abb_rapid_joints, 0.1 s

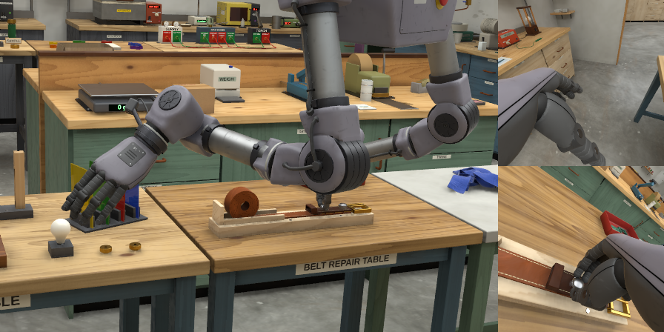R joints -20 11 87 -24 -45 65, 322 -410 57, 0 1 -100, 72 -70 -1, 16, tips 15 33 124, 22 64 125, 5 63 124, -12 42 57, -28 40 52. L joints -23 6 119 -38 -80 115, 328 412 248, 48 9 -87, 17 -98 0, 96, tips 15 12 123, 26 -105 124, 5 -106 125, -16 -106 122, -40 -102 103. Torso joints 723. Base. Camera -664 1326 682, 56 -79 -26, -80 -59 6
T_ROB_R: MoveAbsJ [-20.3,11.2,87.2,-24.0,-44.6,64.5], vmax, fine, tool0;
T_ROB_R: g_MoveTo 15.8;
T_ROB_R: Set_thumb [14.6,32.7,123.9];
T_ROB_R: Set_index [21.9,63.5,124.7];
T_ROB_R: Set_middle [5.0,63.3,124.5];
T_ROB_R: Set_ring [-11.7,42.2,57.0];
T_ROB_R: Set_little [-27.6,39.5,51.8];
T_ROB_L: MoveAbsJ [-23.4,5.6,118.9,-38.2,-79.6,114.6], vmax, fine, tool0;
T_ROB_L: g_MoveTo 96.0;
T_ROB_L: Set_thumb [15.0,12.0,123.1];
T_ROB_L: Set_index [25.9,-105.4,124.4];
T_ROB_L: Set_middle [5.0,-106.2,125.3];
T_ROB_L: Set_ring [-16.1,-106.4,121.7];
T_ROB_L: Set_little [-39.7,-102.0,103.2];
Set_torso [722.7];
Set_base [0.0,0.0,0.0];

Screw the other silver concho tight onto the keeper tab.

T_ROB_R: MoveAbsJ [-13.8,6.2,82.3,-33.8,-62.3,89.2], vmax, fine, tool0;
T_ROB_R: g_MoveTo 1.0;
T_ROB_R: Set_thumb [16.5,43.6,120.9];
T_ROB_R: Set_index [22.0,57.9,123.0];
T_ROB_R: Set_middle [5.0,59.0,122.8];
T_ROB_R: Set_ring [-11.7,42.7,56.4];
T_ROB_R: Set_little [-27.6,40.5,50.9];
T_ROB_L: MoveAbsJ [-23.4,5.5,118.9,-38.1,-79.6,114.5], vmax, fine, tool0;
